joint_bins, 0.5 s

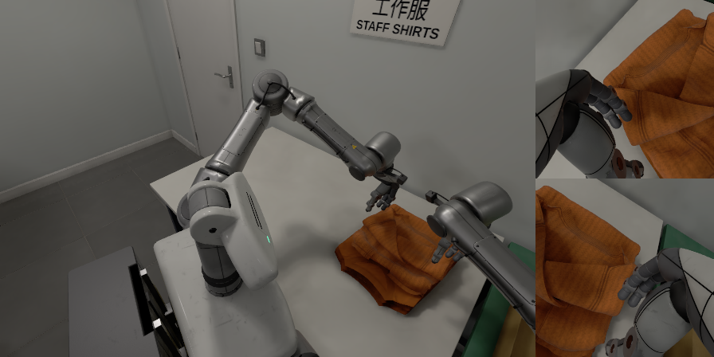R joints 83 57 -60 118 81 -94 77, 605 -142 184, -29 0 -96, 96 0 -29, 51, tips 13 17 134, 25 85 135, 6 84 135, -12 85 131. L joints 119 52 -106 115 95 -62 84, 605 74 182, -30 0 -96, -96 0 30, 51, tips 13 -18 134, 25 -84 136, 6 -85 135, -12 -85 131. Torso joints 587. Base. Camera -4 -257 792, 40 67 -63, 85 -53 -2

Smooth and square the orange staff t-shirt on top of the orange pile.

116 135 123 170 89 134 156 159 127 126 128 128 130 128 128 131 128 128 131 128 131 131 115 172 67 130 196 161 128 131 128 128 126 128 128 125 128 128 125 128 128 128 128 128
